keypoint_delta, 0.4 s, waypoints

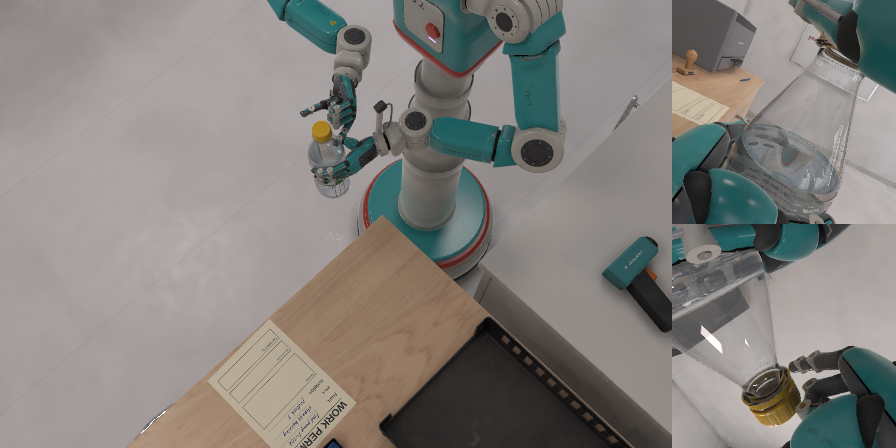R -87 931 558, -75 -14 -65, 66 0 -75, 44, tips 10 -3 82, 10 72 80, 4 29 46, -7 27 41, -14 26 37. L -89 1018 562, -95 12 30, 30 3 95, 52, tips 11 -8 83, 13 -72 78, 2 -66 84, -9 -69 80, -20 -72 65. Camera 1155, -6 92 39, 100 7 0

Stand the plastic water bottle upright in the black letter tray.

R501499500503500497498500504t500499499i500492502m500500502r500500502l500500501 L500499500496500486505501514t500465489i500505501m501518499r501505501l500502501
